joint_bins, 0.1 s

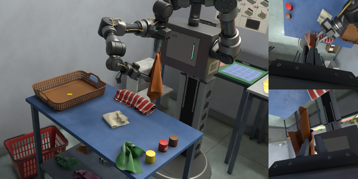R joints 100 12 -105 80 -58 75 22, 426 -8 246, -79 42 -44, -47 -88 0, 28. L joints 149 7 -116 98 -54 58 -172, 431 41 422, -5 -9 -99, 0 -100 9, 2. Torso joints 704. Base. Camera 1591 918 947, -67 -58 -47, -68 73 7

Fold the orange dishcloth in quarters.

127 128 126 127 129 128 126 64 128 128 128 128 128 128 128 0 128 128 128 128
